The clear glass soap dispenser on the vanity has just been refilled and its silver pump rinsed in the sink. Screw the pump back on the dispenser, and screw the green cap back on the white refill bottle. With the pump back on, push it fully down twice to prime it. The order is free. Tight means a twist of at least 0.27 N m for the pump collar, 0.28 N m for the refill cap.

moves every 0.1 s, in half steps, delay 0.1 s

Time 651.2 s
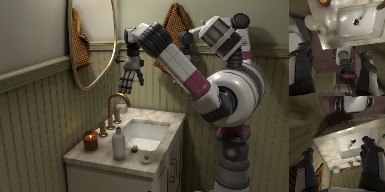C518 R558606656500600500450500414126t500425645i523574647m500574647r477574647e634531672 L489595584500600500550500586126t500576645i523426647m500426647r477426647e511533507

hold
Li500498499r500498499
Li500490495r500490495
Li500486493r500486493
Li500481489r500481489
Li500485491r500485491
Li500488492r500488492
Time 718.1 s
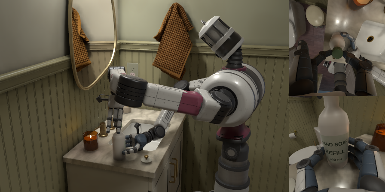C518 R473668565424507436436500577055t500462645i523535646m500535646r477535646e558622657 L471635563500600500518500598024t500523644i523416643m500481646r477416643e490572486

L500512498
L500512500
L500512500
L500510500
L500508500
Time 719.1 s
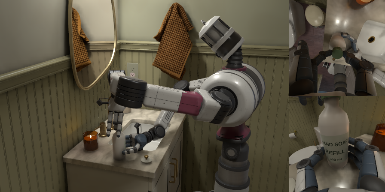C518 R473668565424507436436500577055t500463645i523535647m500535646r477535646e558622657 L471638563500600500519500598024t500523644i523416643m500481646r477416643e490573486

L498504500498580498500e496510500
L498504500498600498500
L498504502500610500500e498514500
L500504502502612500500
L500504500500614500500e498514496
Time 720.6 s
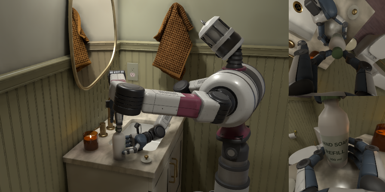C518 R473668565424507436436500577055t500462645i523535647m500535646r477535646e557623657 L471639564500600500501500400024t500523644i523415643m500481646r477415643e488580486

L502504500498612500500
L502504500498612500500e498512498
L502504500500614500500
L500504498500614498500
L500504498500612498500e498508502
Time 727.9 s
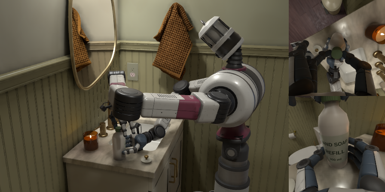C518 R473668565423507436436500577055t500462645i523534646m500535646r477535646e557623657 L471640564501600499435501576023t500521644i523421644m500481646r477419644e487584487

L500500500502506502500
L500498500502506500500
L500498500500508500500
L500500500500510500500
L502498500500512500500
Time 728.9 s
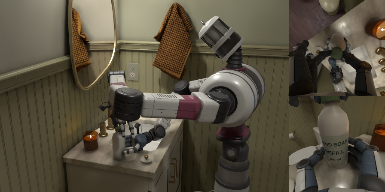C518 R472668565422507438437500578055t500462645i523534646m500534646r477535646e557623657 L471640564501600500440501580022t500521644i523421644m500481646r477419644e487584486

hold
hold
Rt500510499i500495500m500496500r500495500 Lt500482493m500528487
Rt500501500i500499500m500499500r500499500 Lt500498500m500503500
Rt500499500i500501500m500501500r500501500 Lt500501500m500499500
Rt500498500i500503500m500503500r500503500 Lt500502500m500498500
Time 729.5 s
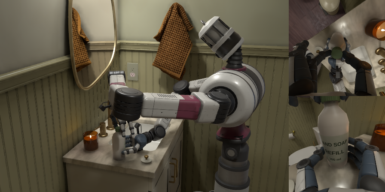C518 R472668565422507437437500578057t500460645i523535647m500535646r477535647e557623657 L471639564501600500440501580025t500522644i523421644m500479647r477419644e487584486

Rt500497500i500504500m500504500r500504500 Lt500503499m500498499
Rt500494500i500508500m500507500r500507500 Lt500505500i500494497m500496500r500495497
Rt500494500i500508500m500507500r500507500 Lt500506500i500486492m500495500r500487492
Li500483490r500486492
Rm500503500 Lt500501500i500485490m500498500r500487491
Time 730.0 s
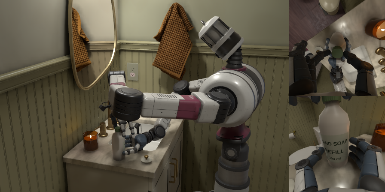C518 R473668565423507437437500577069t500455645i523542647m500542646r477542647e557623657 L471640564501600500441501581034t500527644i523415642m500475646r477414641e487584486

Lt500500501i500490493r500490492
R502500502 L500496500t500504501i500493495m500496500r500493494
R508498506500502500500 L500490500r500495496
R517496513500506500500 L500478500t500503500
R527496521500510500500 L500462500i500498498
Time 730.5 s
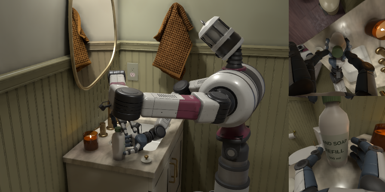C518 R473668566422507437437500578073t500453645i523545646m500544646r477544647e558622658 L471639564501600500441501581043t500531645i523399631m500470647r477399630e488584486

R537494526500512500500 L500448500
R548492528500514500500 L500436500
R549494525500514500500 L500432500e502480506
R547494520500514500500 L500438500
R539496512500512500500 L500454500
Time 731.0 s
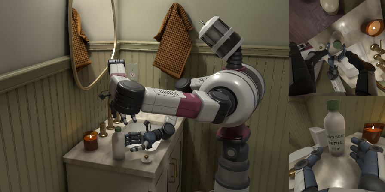C518 R483667572416507446446500584073t500453645i523545646m500544646r477544647e561620665 L471625564500600500441500581045t500532645i523399631m500469647r477397629e488578487

R526498507500508500500 L500468500
R516500503 L500482500
L500492500
hold
hold
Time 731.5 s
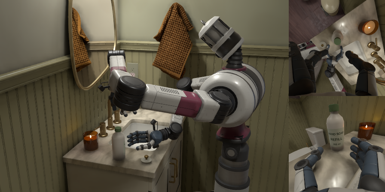C518 R490666574413507452451500587073t500453645i523545646m500544646r477544647e563621667 L471617564501600500441501581045t500532645i523399631m500469647r477397629e489575488

hold
hold
hold
hold
hold
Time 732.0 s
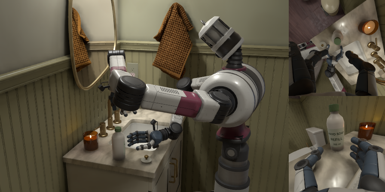C518 R490666574413507451451500587073t500453645i523545646m500544646r477544647e563621667 L471617564501600500441501581045t500532645i523399631m500469647r477397629e489575488

hold
hold
hold
hold
hold
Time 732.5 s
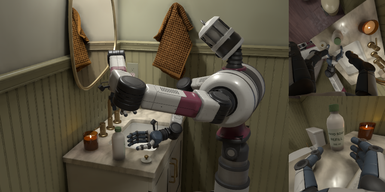C518 R490666574413507451451500587073t500453645i523545646m500544646r477544647e563621667 L471617564501600500441501581045t500532645i523399631m500469647r477397629e489575488

done
